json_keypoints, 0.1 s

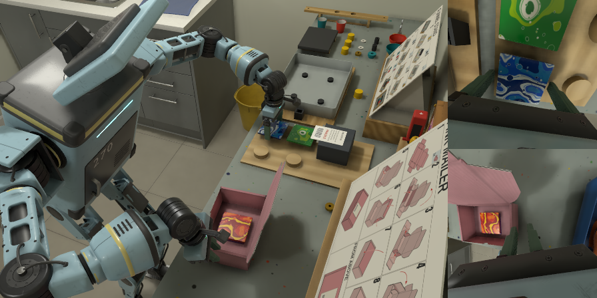R 522 -169 172, 24 26 -94, 33 -93 -17, 20. L 450 483 38, 1 -1 -100, -5 -100 1, 110. Base. Camera 836 -634 1085, -35 63 -70, 91 42 -7
{"right": {"points": [493.4, -199.7, 284.2, 515.1, -149.9, 175.3, 528.4, -187.4, 168.3]}, "left": {"points": [448.3, 484.9, 158.3, 446.6, 418.3, 39.2, 453.1, 548.0, 37.4]}, "base": [0.0, 0.0, 0.000]}

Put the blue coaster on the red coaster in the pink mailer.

{"right": {"points": [493.4, -199.8, 284.1, 515.1, -149.9, 175.2, 528.3, -187.5, 168.2]}, "left": {"points": [448.2, 484.9, 158.3, 447.6, 438.3, 38.9, 452.1, 528.0, 37.7]}}
